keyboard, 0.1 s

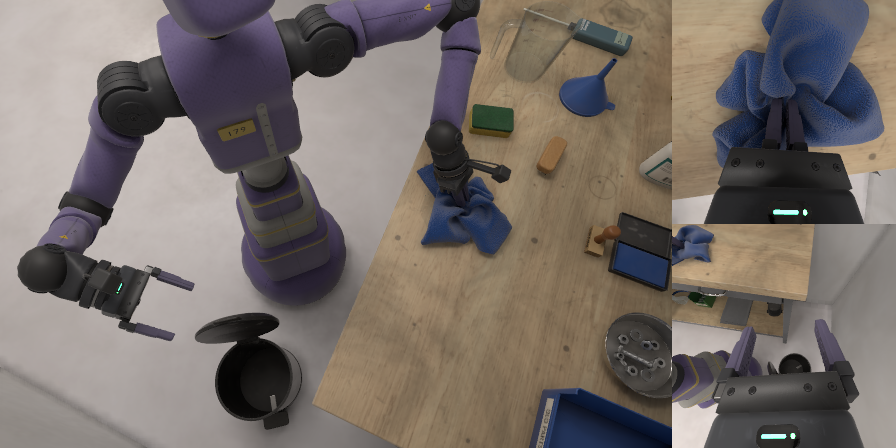R -248 613 101, 86 45 -24, -20 -13 -97, 68. L 265 797 369, 40 87 -30, -59 0 -80, 5. Camera 1723, -1 93 36, 100 1 0

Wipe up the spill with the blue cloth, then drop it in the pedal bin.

R> d1 r1 L> a13 s3 x1
